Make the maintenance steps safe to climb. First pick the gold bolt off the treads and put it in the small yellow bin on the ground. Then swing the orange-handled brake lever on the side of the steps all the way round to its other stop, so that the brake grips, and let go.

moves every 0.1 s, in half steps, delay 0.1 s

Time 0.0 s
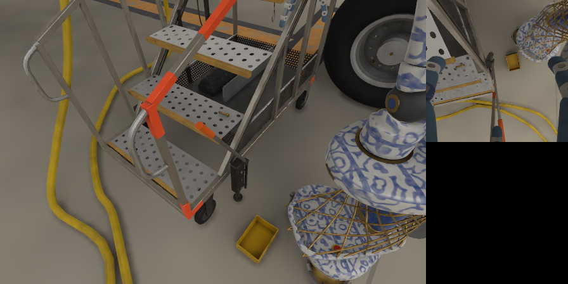C548 R566589464500600500510500400142t500418647i571541647m429541647e615533399

hold
R500502500
R500508500e500508500
R500516500e500518500
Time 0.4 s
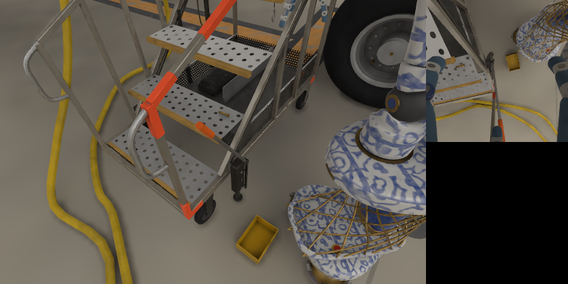C548 R566589464499600500510500400142t500418647i571541647m429541647e615533399

R500524500e500528500
R500532500e500534500
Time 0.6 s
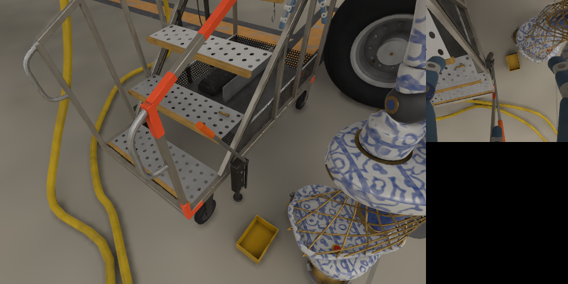C548 R566591464499600500510500400142t500418647i571541647m429541647e615535399

R500540500e500540500
R500546500e500542500
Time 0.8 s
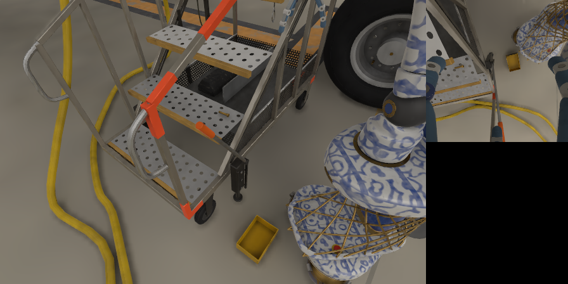C548 R566594464499600500510500400142t500418647i571541647m429541647e615538399

R500552500e501542498
R500548500e500542500
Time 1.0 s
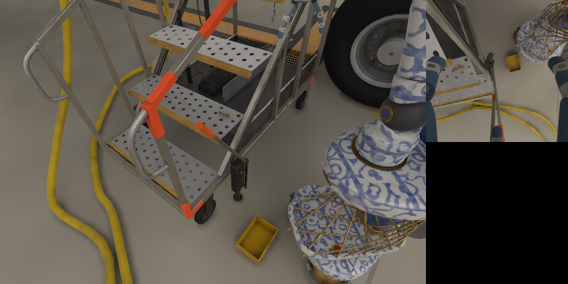C548 R566599464499600500510500400142t500418647i571541647m429541647e615543399

R500544500e500542500
R500542500e500542500
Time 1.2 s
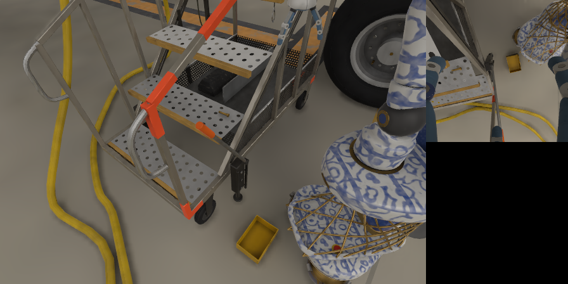C548 R567605464500600500510500400142t500418647i571541647m429541647e615547399

R500540500e500542500
R500540500e500542500
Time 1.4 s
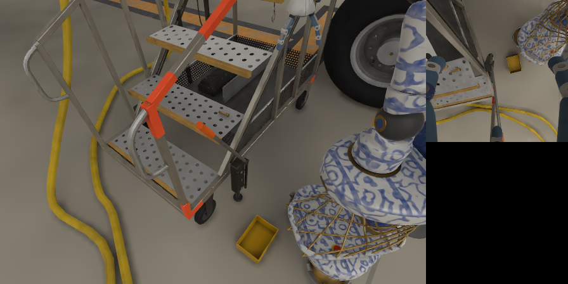C548 R567610464500600500510500400142t500418647i571541647m429541647e615552399

R500540500e500542500
R500540500e500542500
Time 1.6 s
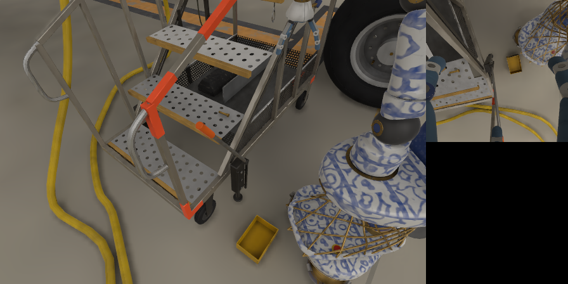C548 R566614464499600500510500400142t500418647i571541647m429541647e615557399

R500542500e500542500
R500542500e500542500
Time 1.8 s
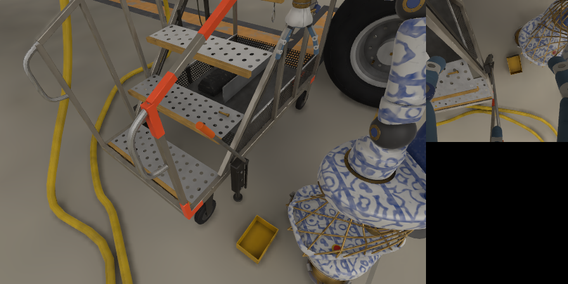C548 R567619464499600500510500400142t500418647i571541647m429541647e615561399

R500542500e500542500
R500540500e500542500
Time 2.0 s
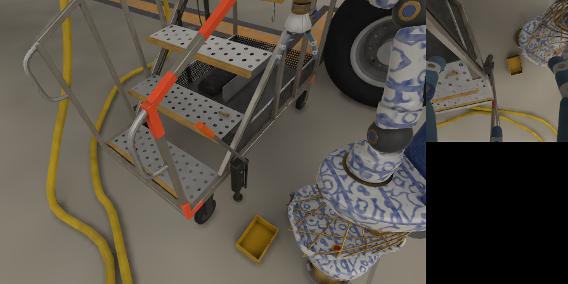C548 R567625464499600500510500400142t500418647i571541647m429541647e615568399

R500542500e500542500
R500540500e500542500
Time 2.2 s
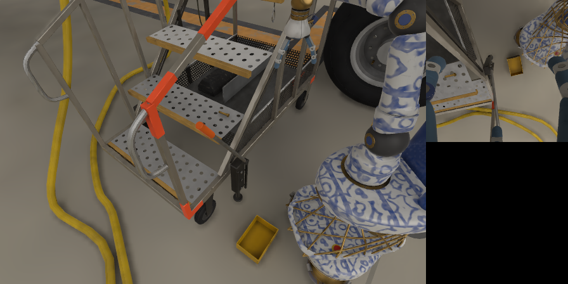C548 R567628464499600500510500400142t500418647i571541647m429541647e615571399

R500540500e500540500
R498538499e500540500
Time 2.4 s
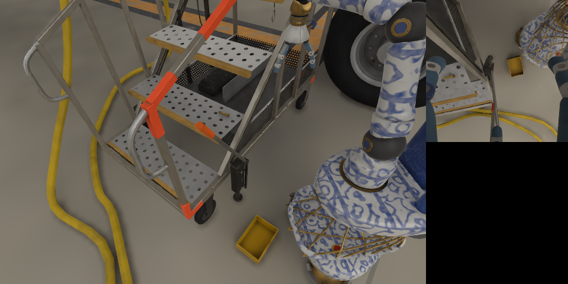C548 R567633464499600500510500400142t500418647i571541647m429541647e615575399

R500540500e500540500
R500540500e500540500
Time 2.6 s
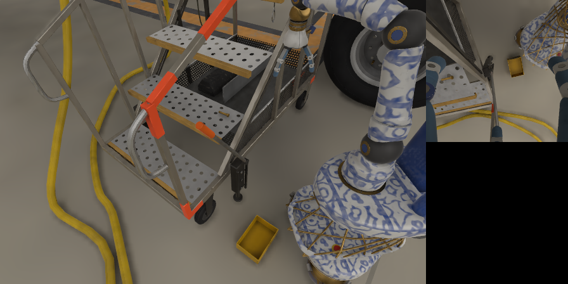C548 R566637464499600500510500400142t500418647i571541647m429541647e615579399

R500540500e500540500
R500538500e500540500
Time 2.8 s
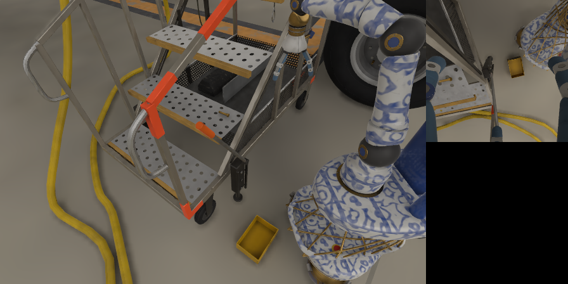C548 R566641464499600500510500400142t500418647i571541647m429541647e615584399

R500538500e500540500
R500540500e500540500
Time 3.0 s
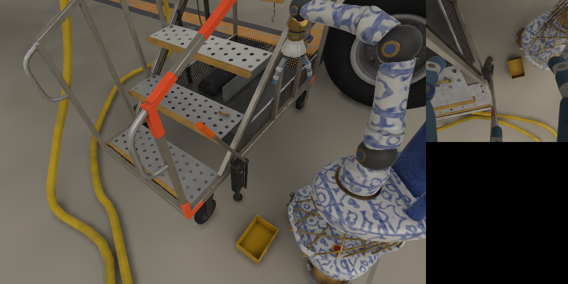C548 R566646464499600500510500400142t500418647i571541647m429541647e615588399

R500540500e500540500
R500540500e500540500
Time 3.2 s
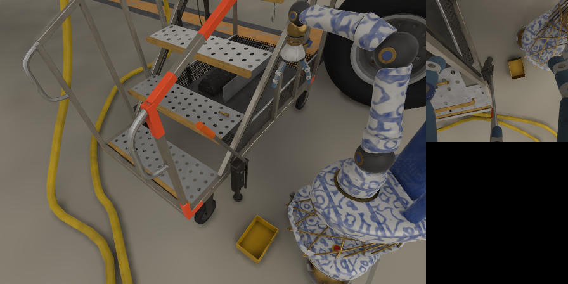C548 R566650464499600500510500400142t500418647i571541647m429541647e615593399

R500538500e500540500
R500534500e500540500
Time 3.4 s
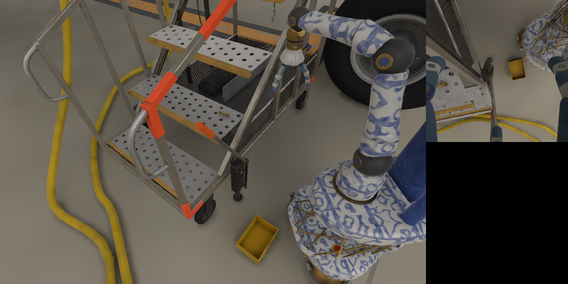C548 R566655464499600500510500400142t500418647i571541647m429541647e615597399

R500526500e500540500
R500518500e500528500
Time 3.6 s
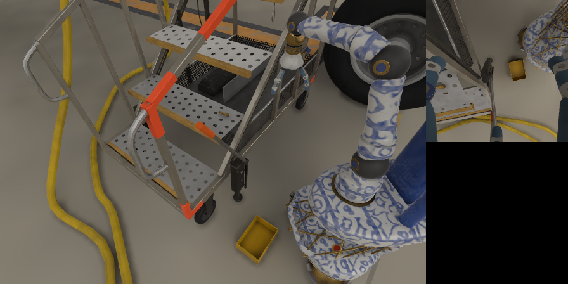C548 R566659464499600500510500400142t500418647i571541647m429541647e615602399

R500510500e500514500
hold
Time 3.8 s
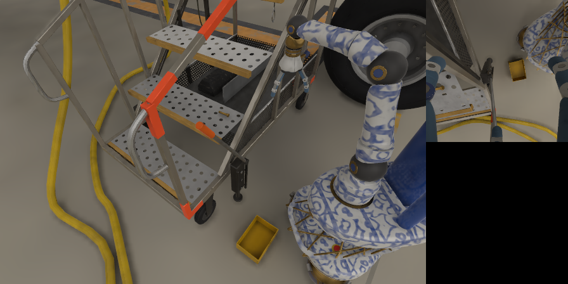C548 R566661464499600500510500400142t500418647i571541647m429541647e615605399

hold
hold
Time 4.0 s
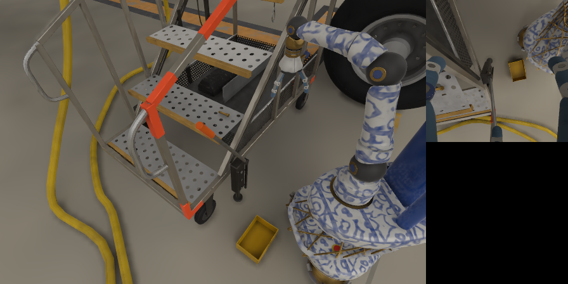C548 R566661464499600500510500400142t500418647i571541647m429541647e615606399

R481512505502508501500t500505500i495497500m505497500
R459524512502514504500t500511500i491495500m509495500
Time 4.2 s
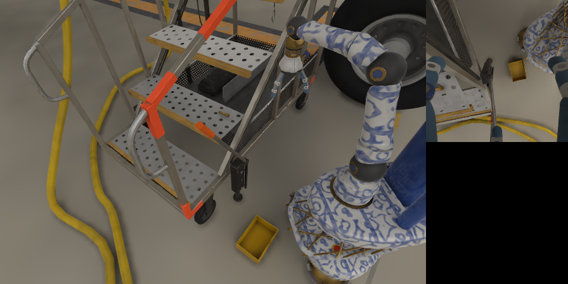C548 R566661464499600500509500400142t500418647i570541647m430541647e615605399

R441534518503520505500t500511500i490494500m510494500
R432538522506524508500t500509499i491495499m509495499
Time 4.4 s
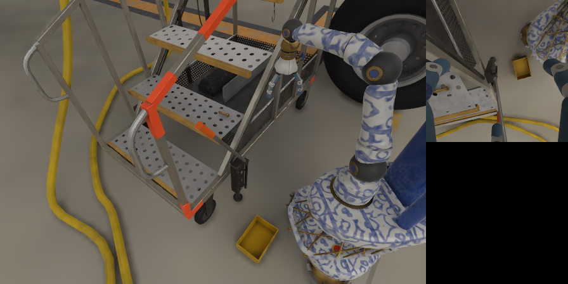C548 R560664466498600501503501400130t500426647i563537647m437537647e613606401

R427540522506526508500t500507500i491495500m509495500
R428540524505526509500t500505500i490494500m510495500
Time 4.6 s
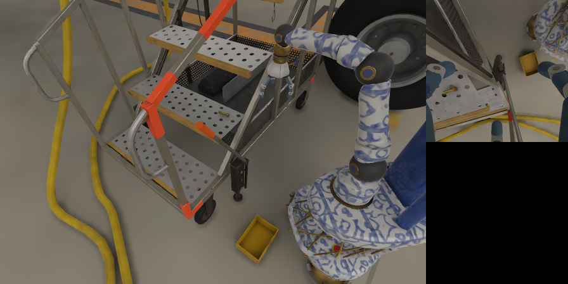C548 R553669468495600503493503400118t500432647i558533647m442533647e611608405

R427542525505526509500t500506500i490494500m510494500
R427540522506526508500t500507500i490494500m510494500
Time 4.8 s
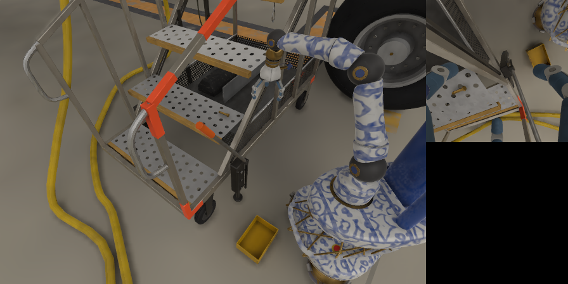C548 R545673471493600505483504402106t500436647i552530647m448530647e607611409

R427540522506526508500t500508500i490494500m510494500
R427540522508526509500t500508500i490494500m510494500
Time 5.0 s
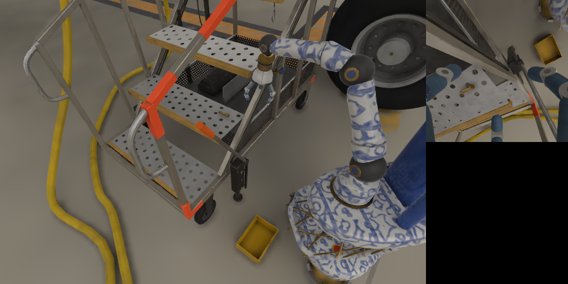C548 R537678473491599508473505404094t500440647i546526647m454526647e603614413

R428540524508526509500t500508500i490494500m510494500
R427540522505526509500t500508500i490494500m510494500
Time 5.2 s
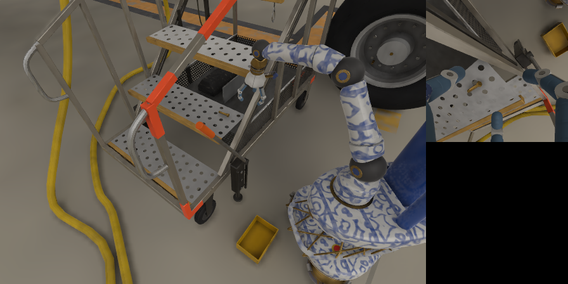C548 R528682476489599511463506407081t500445647i540523647m460523647e598617415

R428542524505526509500t500508500i489494500m511494500
R428542524508526509500t500511500i489494500m511494500
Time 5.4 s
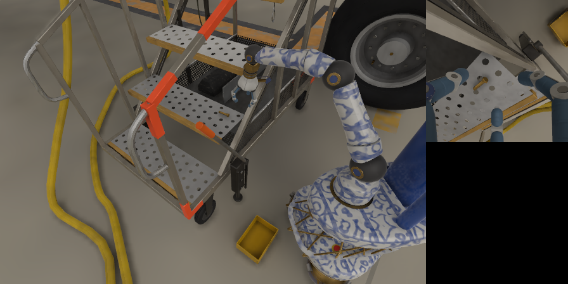C548 R520686478487598513454506411068t500451647i534519647m466519647e593621418

R431544526506524508500t500512500i490495500m510495500
R433548528505520507500t500512500i495497500m505497500
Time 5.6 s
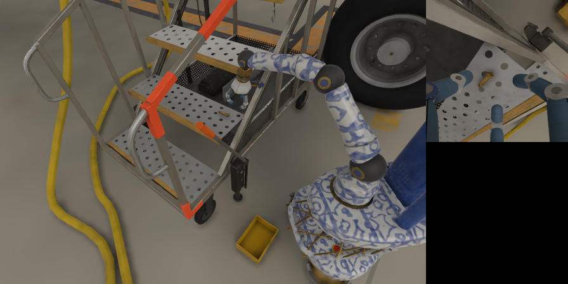C548 R513691481486598517446507416054t500457647i527516647m473516647e587625420

R439554530505516507500t500512500i497498500m503498500
R444556529505514507500t500503499i495497498m505497498
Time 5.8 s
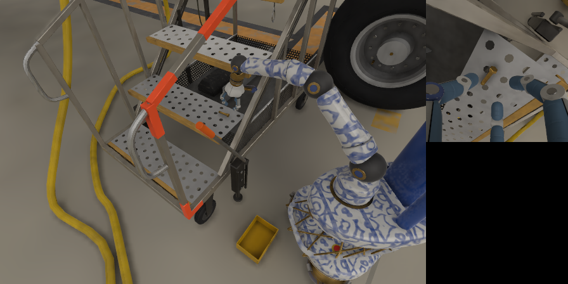C548 R506697484485597519440506421043t500465647i524514647m476514647e581631422

R457558530t500511496i484490493m516490493
R470554527t500505500i501500500m499500500
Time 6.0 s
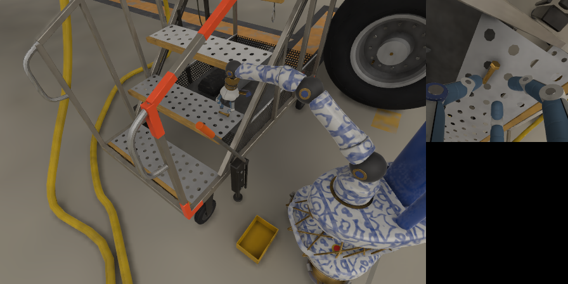C548 R500703487485597520436506424036t500469646i521512646m479512646e575638424

R482542522502502501500t500502501i505503502m495503502
R487530515t500498501i504503502m496503502
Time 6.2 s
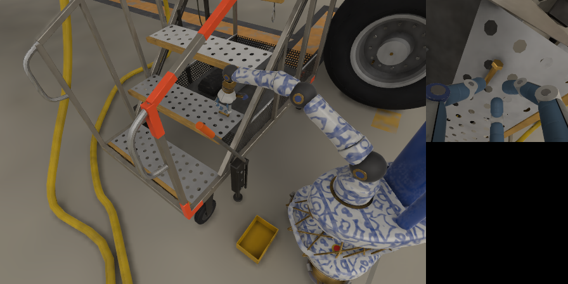C548 R497709490485597521435506424027t500474645i517509645m483510645e571645426

R494514508t500500501i503502501m497502501
hold
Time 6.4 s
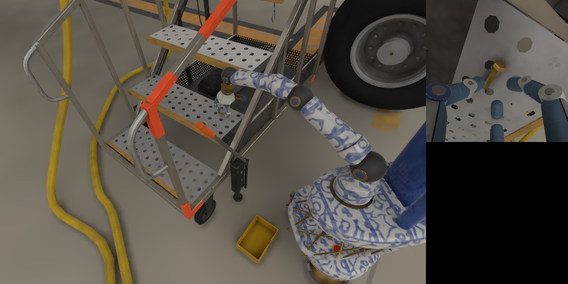C548 R496712491484597521435506424033t500473646i520512646m480512646e569649428

hold
hold
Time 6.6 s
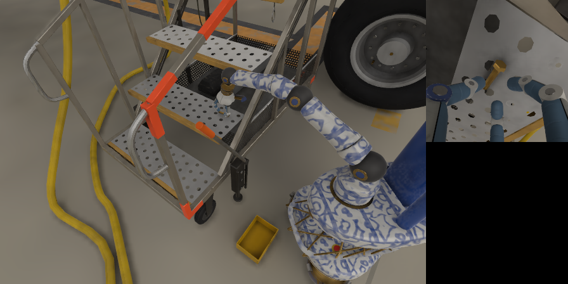C548 R496712491484596521435506424034t500473647i521512646m478513646e569649428

R499500502
R497504503
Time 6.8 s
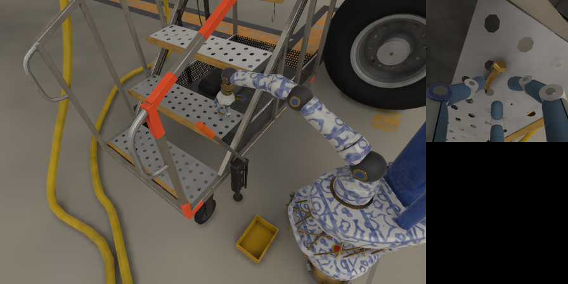C548 R496712491484596521435506424035t500474647i522513646m478513646e569649428

R499508504501498498500
R499508504
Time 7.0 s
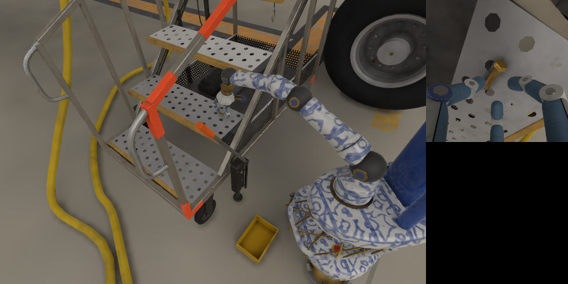C548 R496712492484596521435506424035t500474647i522513646m478513646e569650428

R498510506
R498510506
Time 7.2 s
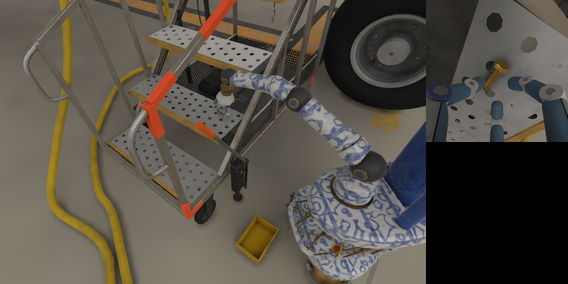C548 R495713492485596522436507424035t500474647i522513646m478513646e569651428

R498510506
R499508504
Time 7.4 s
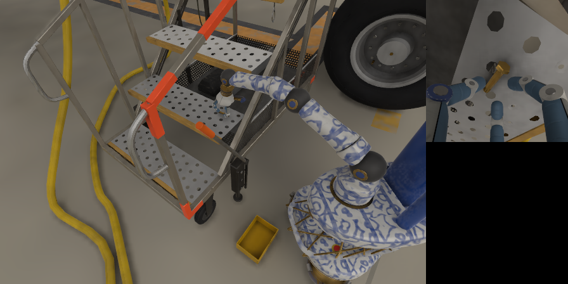C548 R495714493485596522436507424035t500474647i522513646m478513646e568652428

R499510504
R499510504
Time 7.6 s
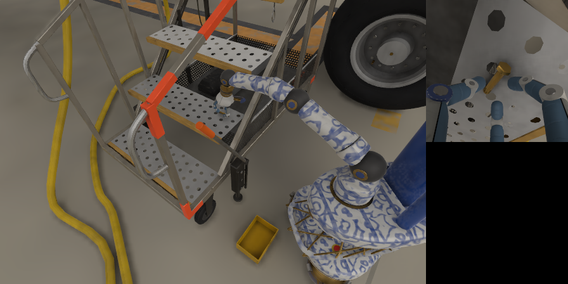C548 R495715493485596522436507424035t500474647i522513646m478513646e568653429

R497512503500498500500
R499510502
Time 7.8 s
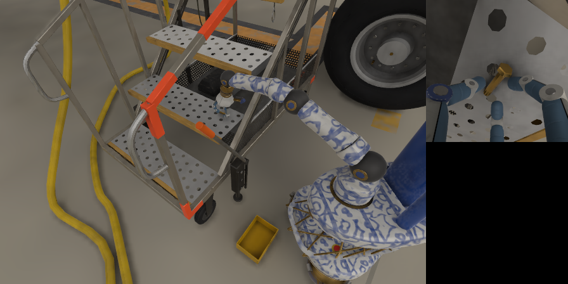C548 R495717494485596522436507424035t500474647i522513646m478513646e567654429

R499510502
R497510503
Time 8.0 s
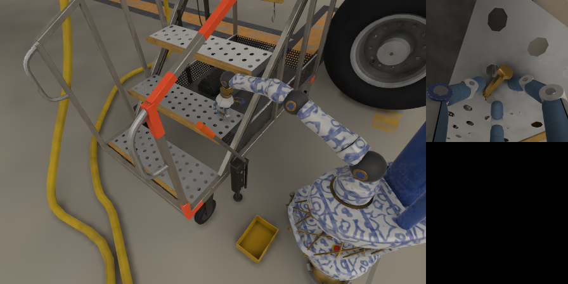C548 R495718494485596521436507423035t500474647i522513646m478513646e567655429

R497510503
R500500500
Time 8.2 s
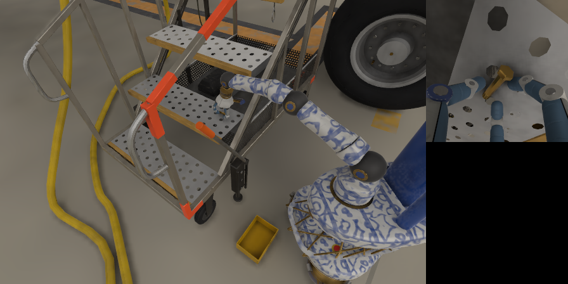C548 R494719494485596521436507423034t500474647i521512646m478513646e567656429

Ri502501501
hold
